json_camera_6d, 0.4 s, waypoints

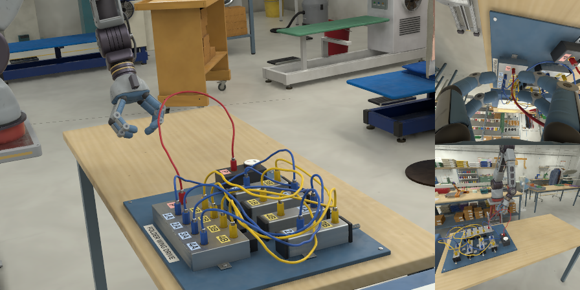R -180 -27 1661, 31 93 -21, 86 -17 49, 32, tips 18 -24 131, 18 24 131, -18 24 131, -18 -24 131. Base. Camera 661, -7 -95 -31
{"arm": {"position": [-0.180, -0.027, 1.661], "rotation": [-0.415, 0.328, 0.849, 0.857, -0.174, 0.486], "gripper": 0.032, "thumb": [0.018, -0.024, 0.131], "index": [0.018, 0.024, 0.131], "middle": [-0.018, 0.024, 0.131], "ring": [-0.018, -0.024, 0.131]}, "base": [0.000, 0.000, 0.000]}

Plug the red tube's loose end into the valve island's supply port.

{"arm": {"position": [-0.234, -0.109, 1.713], "rotation": [-0.422, 0.336, 0.842, 0.863, -0.135, 0.487], "gripper": 0.032, "thumb": [0.018, -0.024, 0.131], "index": [0.018, 0.024, 0.130], "middle": [-0.018, 0.024, 0.131], "ring": [-0.018, -0.024, 0.131]}, "base": [0.000, 0.000, 0.000]}
